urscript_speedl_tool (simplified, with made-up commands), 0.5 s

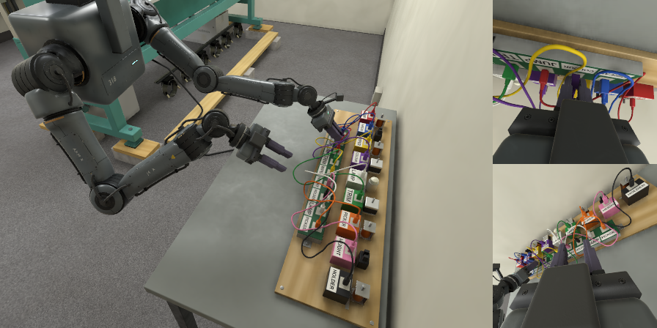R 101 534 565, 87 45 -22, -42 43 -80, 33. L 346 672 842, 67 69 -27, 38 0 93, 15. Base. Camera 734, 0 69 72, 100 0 0

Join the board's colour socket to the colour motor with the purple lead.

right: speedl(in_tool([0.000, 0.000, 0.000, 0.00, 0.00, 0.00]), a=5)
right: rq_move(166)
left: speedl(in_tool([-0.037, 0.000, -0.025, 0.00, -0.06, 0.00]), a=5)
left: rq_move(255)
set_base([0.000, 0.000, 0.000])
